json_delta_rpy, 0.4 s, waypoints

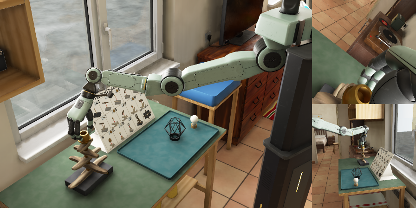R 468 669 270, 0 0 -100, -39 92 0, 43, tips 20 24 149, 30 86 150, 9 86 150, -13 49 79. Base. Camera -765 1050 1196, 72 -45 -53, -53 -85 0

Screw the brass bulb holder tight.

{"arm": {"position": {"x": 0.1, "y": 0.1, "z": -0.1}, "rotation": {"roll": 0.0, "pitch": 0.0, "yaw": -5.7}, "grip": 0.22, "thumb": {"thumb_x": 1.0, "thumb_y": 11.5, "thumb_z": -2.4}, "index": {"index_x": 0.1, "index_y": -4.4, "index_z": -1.4}, "middle": {"middle_x": -1.0, "middle_y": -4.8, "middle_z": -1.9}, "ring": {"ring_x": 0.0, "ring_y": 0.0, "ring_z": -4.0}}}
